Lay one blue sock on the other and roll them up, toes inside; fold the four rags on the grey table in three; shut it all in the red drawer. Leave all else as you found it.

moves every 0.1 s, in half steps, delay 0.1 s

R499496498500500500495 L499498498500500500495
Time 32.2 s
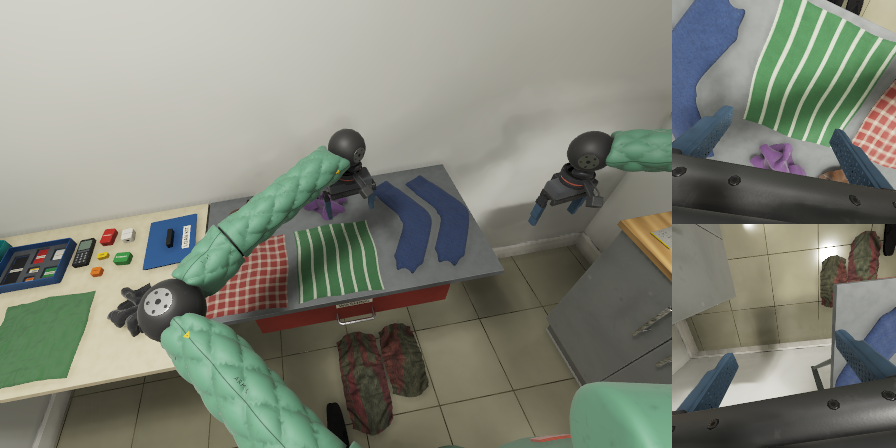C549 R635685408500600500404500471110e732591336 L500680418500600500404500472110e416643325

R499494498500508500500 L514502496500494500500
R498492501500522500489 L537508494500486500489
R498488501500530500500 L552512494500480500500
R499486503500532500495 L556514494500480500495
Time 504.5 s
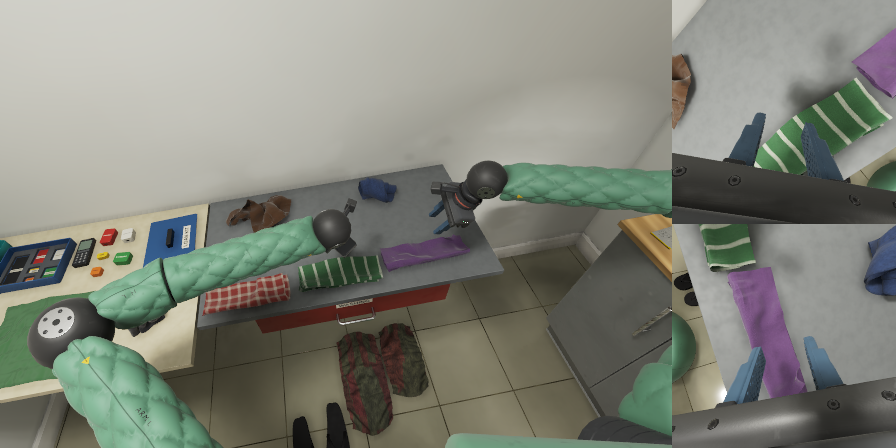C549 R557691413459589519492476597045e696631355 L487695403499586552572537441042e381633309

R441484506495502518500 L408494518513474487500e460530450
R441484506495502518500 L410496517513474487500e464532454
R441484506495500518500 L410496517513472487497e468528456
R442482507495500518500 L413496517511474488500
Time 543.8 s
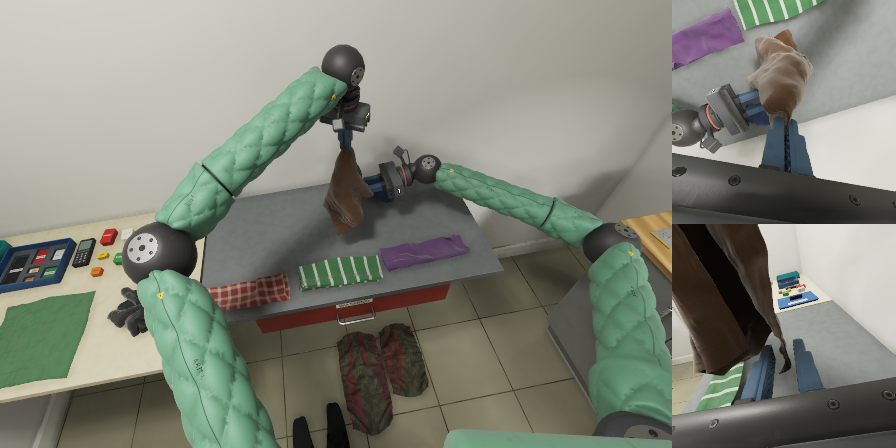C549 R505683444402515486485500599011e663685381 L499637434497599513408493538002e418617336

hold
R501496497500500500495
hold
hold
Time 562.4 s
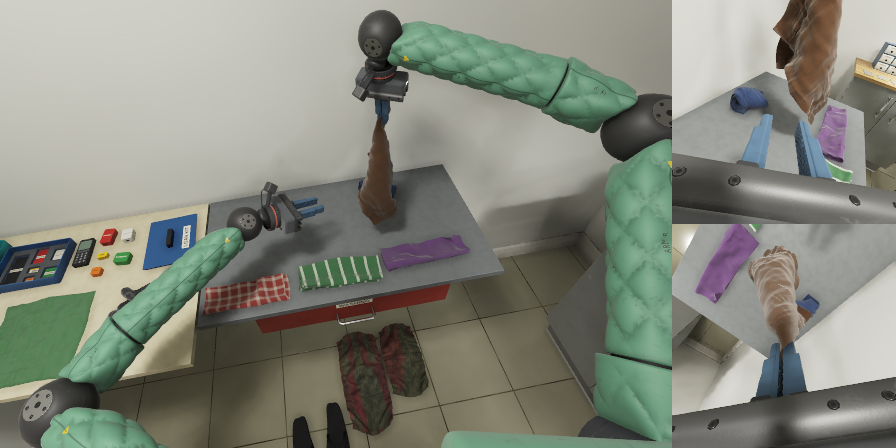C549 R523626444506598516407500537002e631596378 L478675422582526551552500415027e364667288

R503498498500468500500
R503498498500470500500
R503496498501470502500
R503496498501468502500e498514508
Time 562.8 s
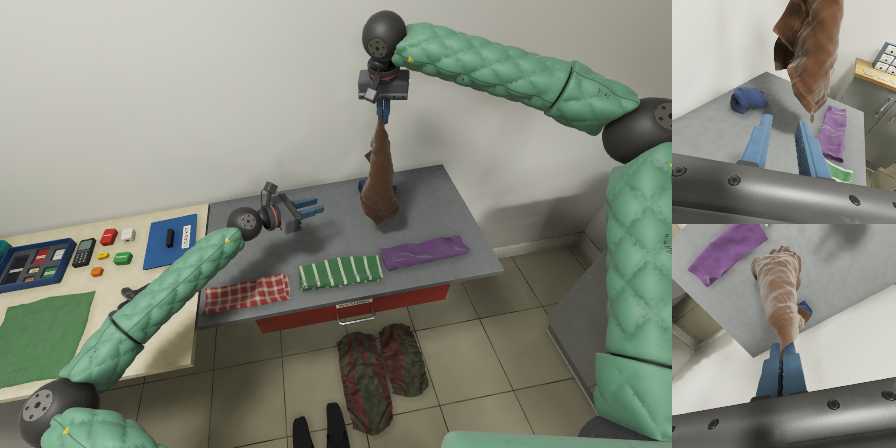C549 R523626444502598517401500514002e633599379 L478675422582526551552500415027e364667288

R503498498500468500500
R502498499500470500500
R502498499500468500500
R503498498500468500500
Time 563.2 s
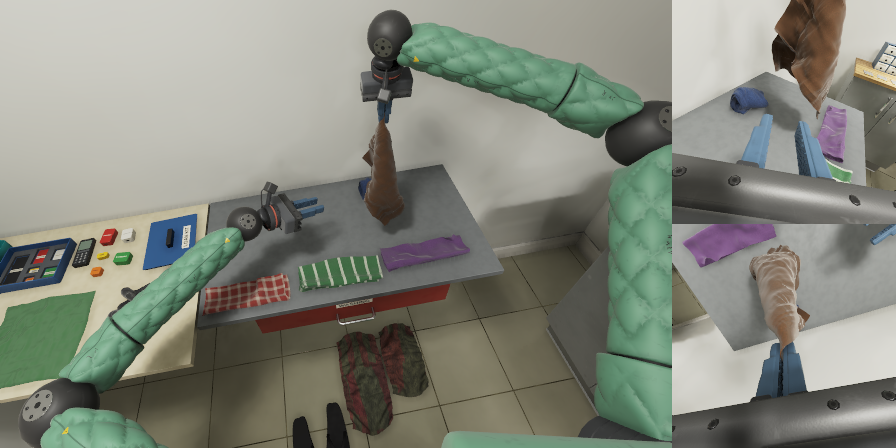C549 R523626444498598518401500490002e635600379 L478675422582526551552500415027e364667288

R503496498500470500500
R503496498500470500500
R503496498498468501500
R503498498498468501500e494514509
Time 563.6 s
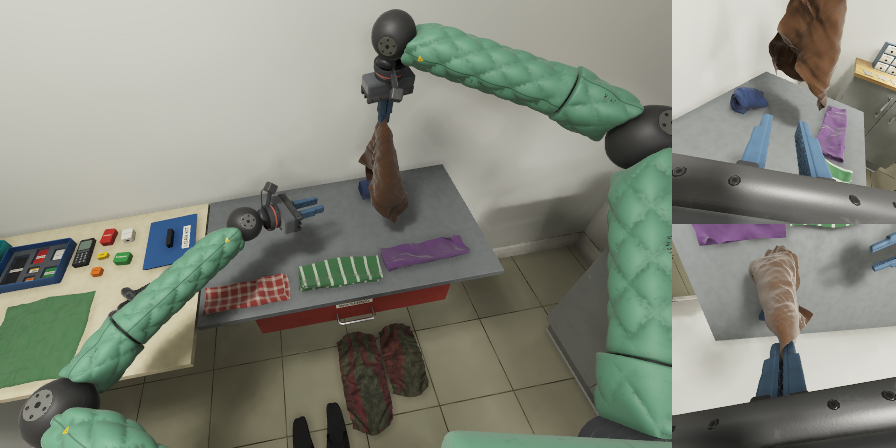C549 R523626444494598517406500466002e637603380 L478675422582526551552500415027e364667288

R503498498500472500500
R502496496500484500500
R502498496500494500500
hold
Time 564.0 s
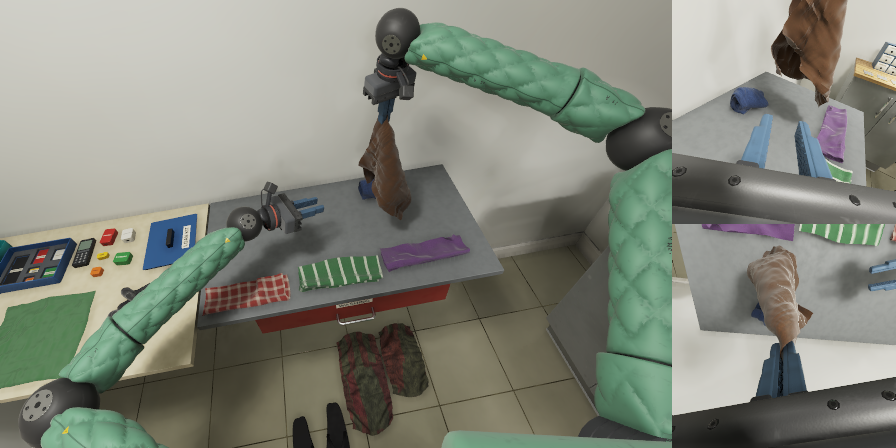C549 R524626444491598515413500451002e638604381 L478675422582526551552500415027e364667288

hold
hold
hold
hold
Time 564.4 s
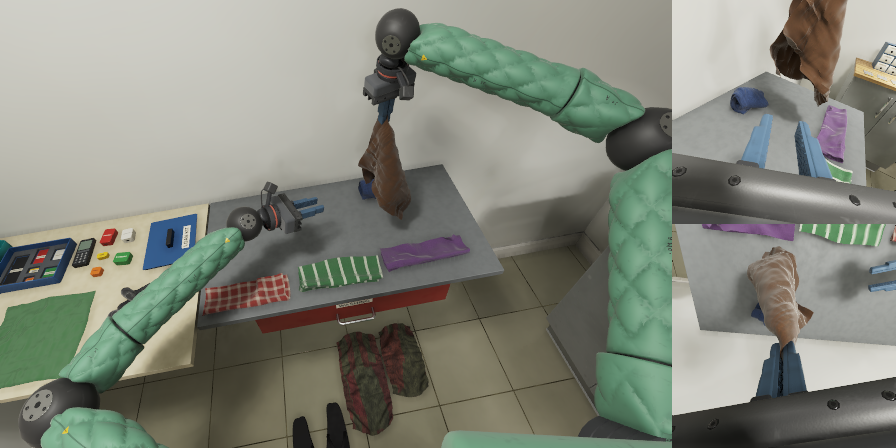C549 R524626444491598515413500451002e638605381 L478675422582526551552500415027e364667288

hold
hold
hold
hold
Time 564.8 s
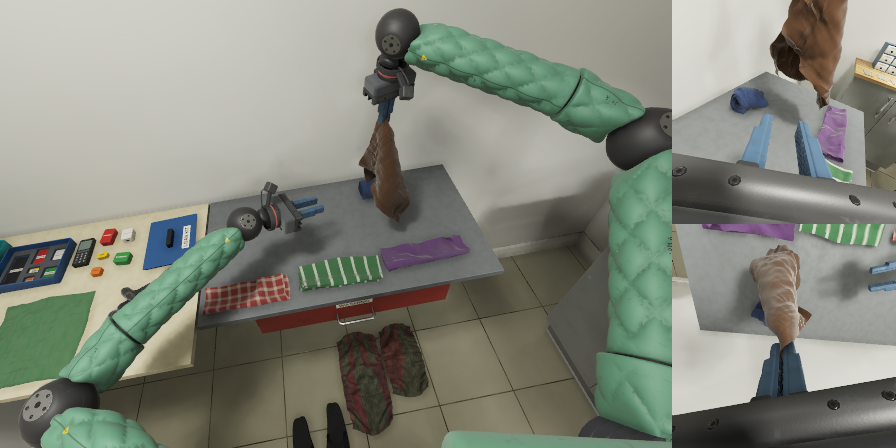C549 R523626444491598515413500451002e638605381 L478675422582526551552500415027e364667288

hold
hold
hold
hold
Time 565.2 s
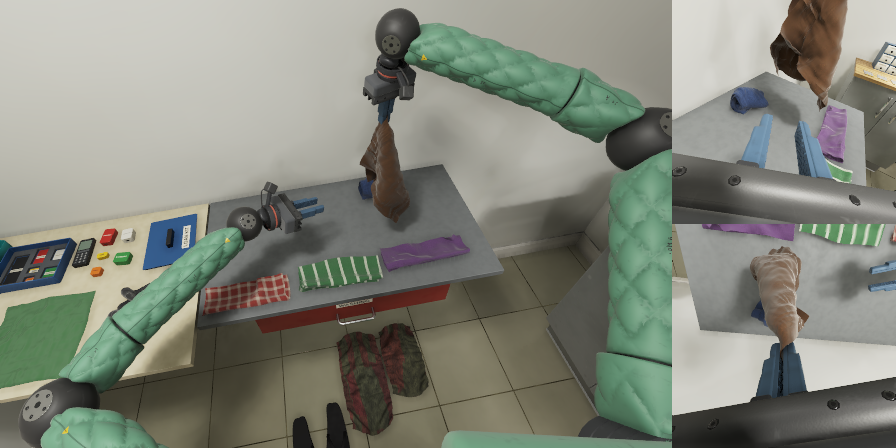C549 R523626444491598515413500451002e638605381 L478675422582526551552500415027e364667288

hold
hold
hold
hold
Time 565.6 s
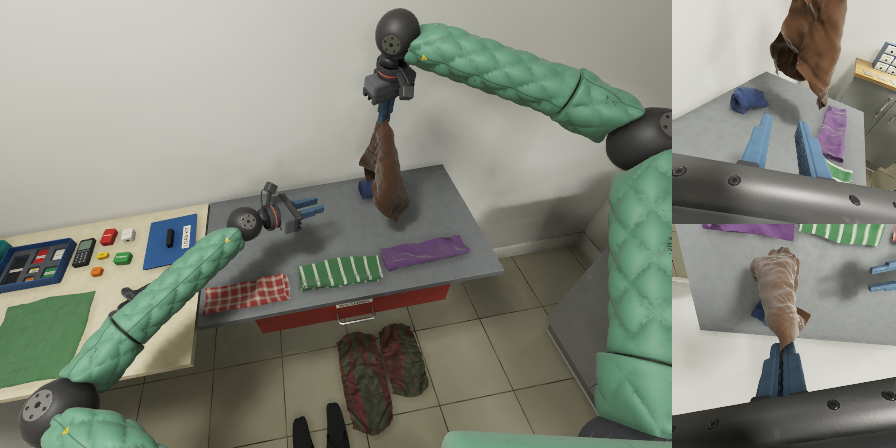C549 R523626444491598515413500451002e638605381 L478675422582526551552500415027e364667288

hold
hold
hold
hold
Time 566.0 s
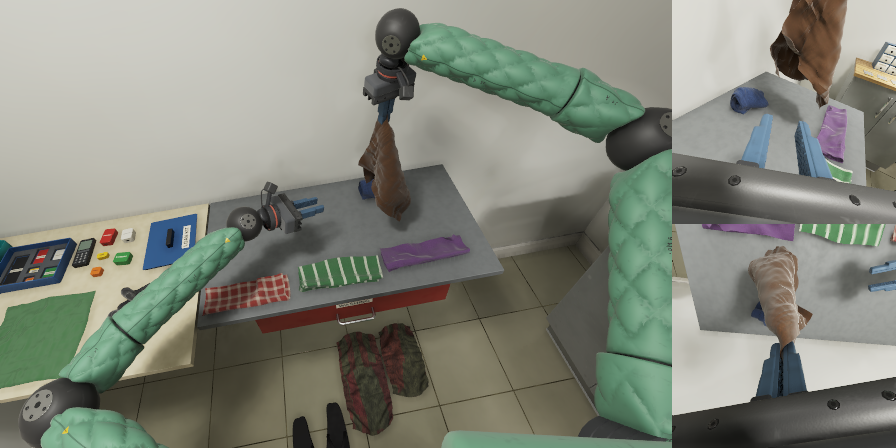C549 R523626444491598515413500451002e638605381 L478675422582526551552500415027e364667288

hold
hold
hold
R502496506511498505500
R501494512519498511500
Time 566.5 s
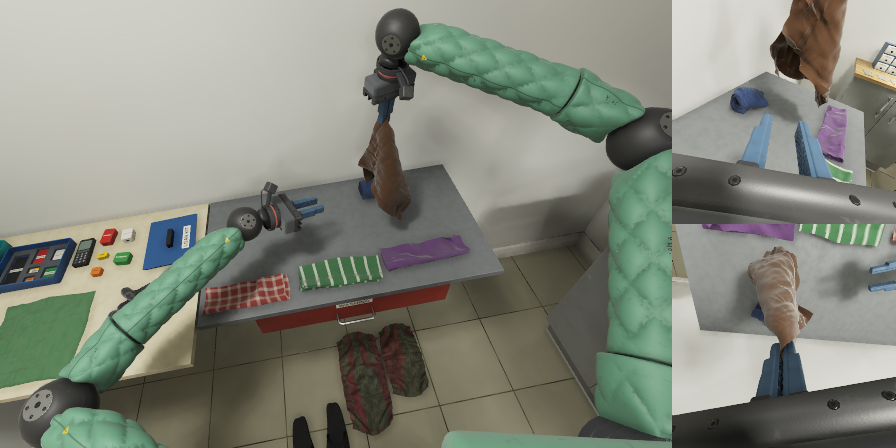C549 R523626444491598515413500451002e638605381 L478675422582526551552500415027e364667288

R502492513523500513500
R502492513523500513500
R501492512523500513500
R501492512523500513500
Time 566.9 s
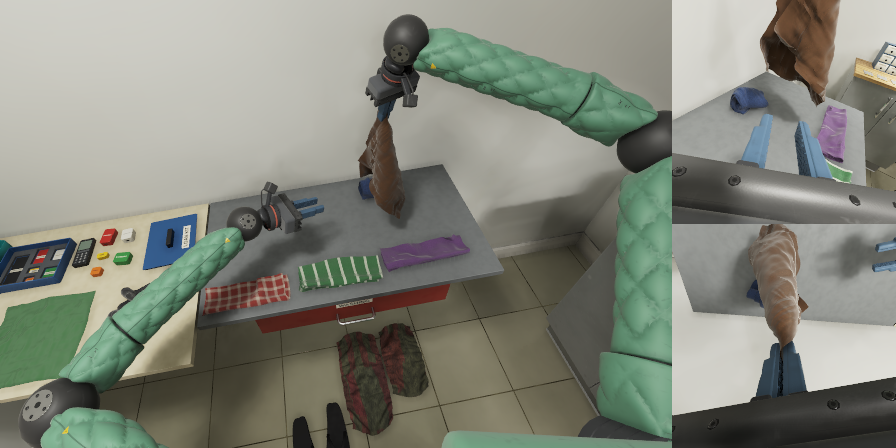C549 R523625447483594531413500451002e644606379 L479675422582526551552500415027e364667288

R502492513522500514500
R499492513522500514500
R501490512523500513500
R501490512523500513500e518514498
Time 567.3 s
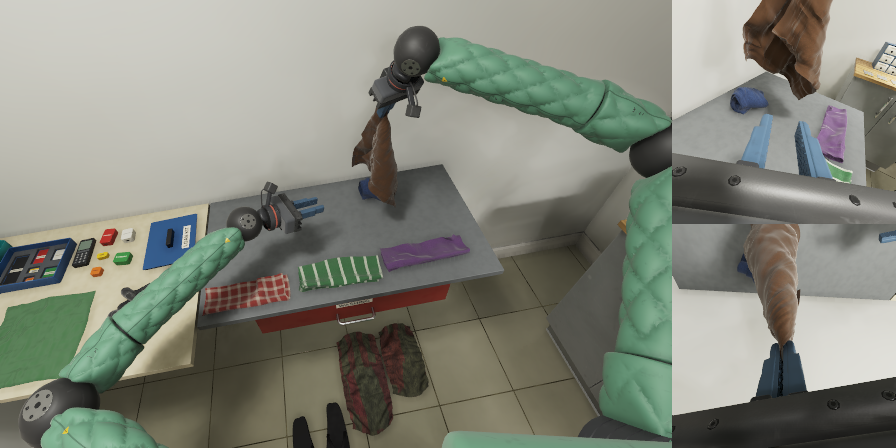C549 R523624450474585546413500451002e650609378 L478675422582526551552500415027e364667288

R501490512523498513500e518514498
R501490512523498513500
R501490512523500513500
R502490511521500513500
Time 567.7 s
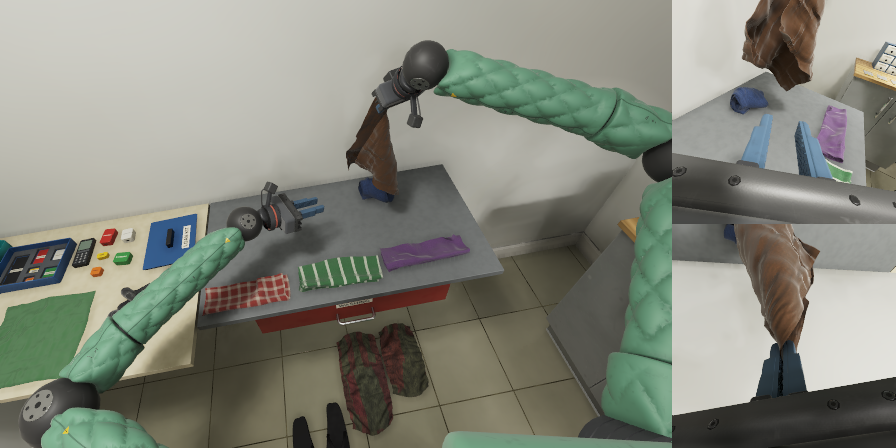C549 R522622453466572560413500450002e656611376 L479675422582526550552500415027e365667288

R501492504513500508500
hold
hold
hold
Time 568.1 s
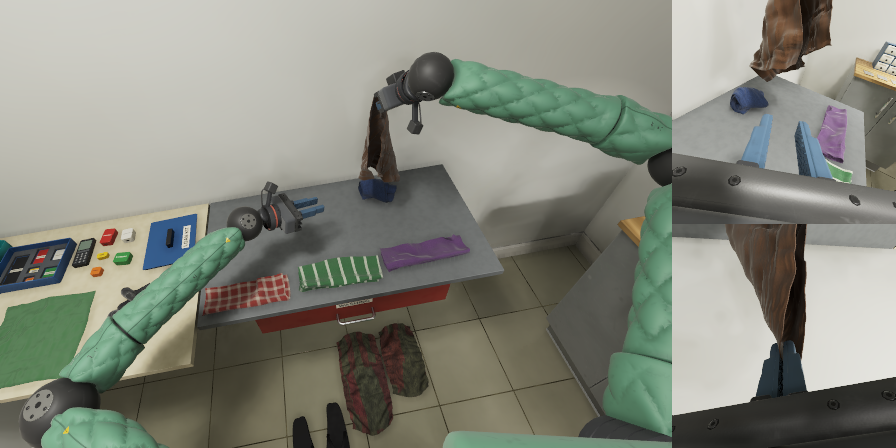C549 R522621455462564567413499451002e659613376 L479675422582526551552500415027e365667288

hold
hold
hold
hold
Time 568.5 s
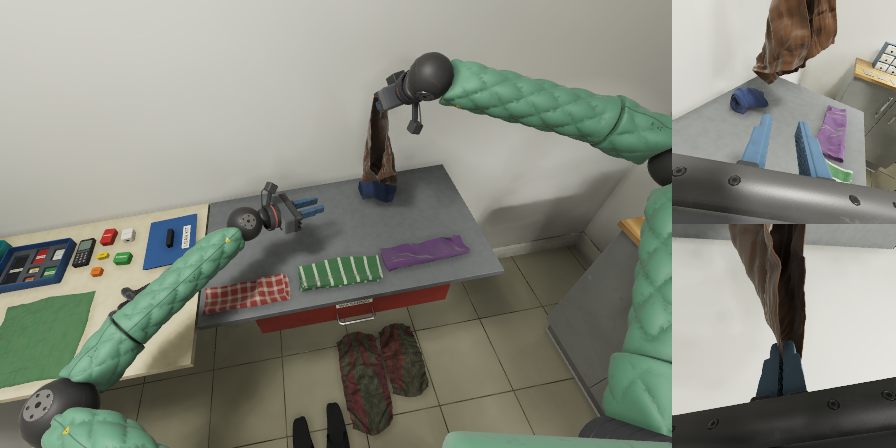C549 R522621455462564567413499451002e659613376 L479675422582526550552500415027e365667288

hold
hold
hold
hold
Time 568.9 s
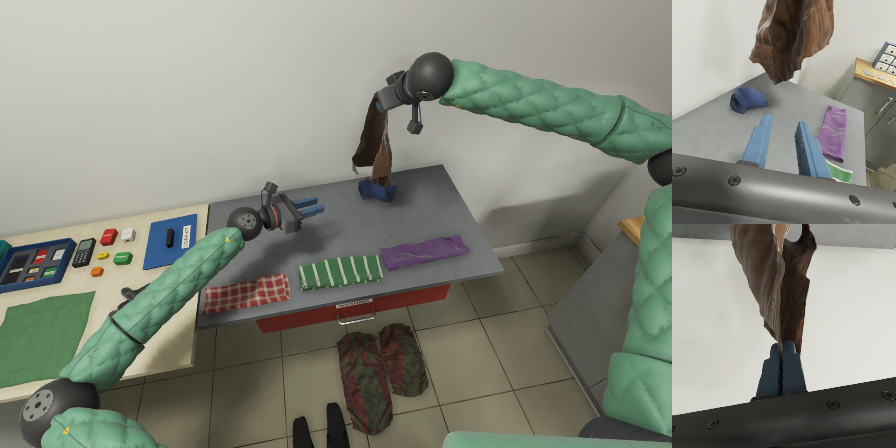C549 R522621455462564567413499451002e659613376 L479675422582526551552500415027e365667288

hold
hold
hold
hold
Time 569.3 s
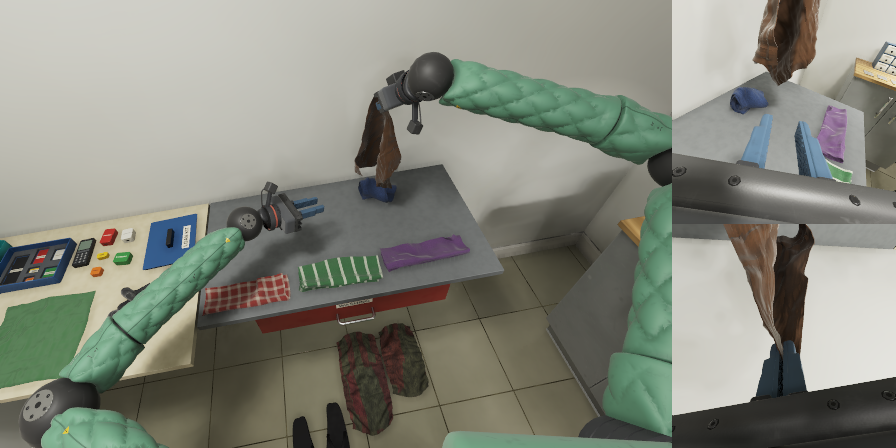C549 R522621455462564567413499451002e659613376 L479675422582526551552500415027e365667288

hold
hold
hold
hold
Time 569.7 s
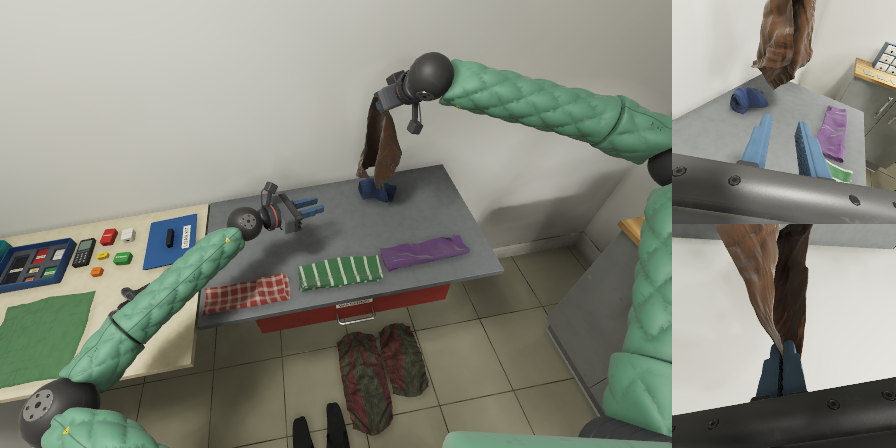C549 R522621455462564567413499451002e659613376 L479675422582526551552500415027e365667288

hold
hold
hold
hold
